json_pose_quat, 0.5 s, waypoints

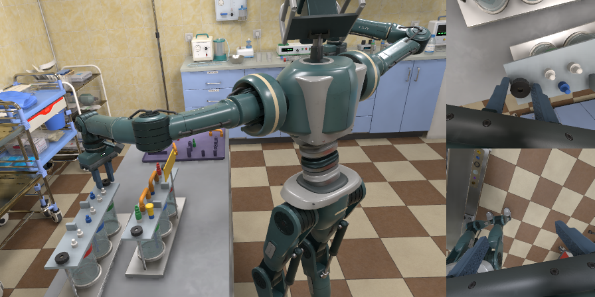R 281 -386 340, 0 0 -100, 0 -100 0, 110. L 321 626 164, 0 -1 -100, -45 89 -1, 37. Base. Camera -660 777 731, 75 -47 -46, -55 -83 -5
{"right": {"position": [0.281, -0.386, 0.340], "rotation": [0.000, -1.000, 0.000, 0.000], "gripper": 0.110}, "left": {"position": [0.321, 0.626, 0.164], "rotation": [0.003, 0.233, -0.972, 0.004], "gripper": 0.037}, "base": [0.000, 0.000, 0.000]}

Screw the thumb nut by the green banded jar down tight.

{"left": {"position": [0.320, 0.626, 0.164], "rotation": [0.004, 0.705, -0.709, 0.003]}}
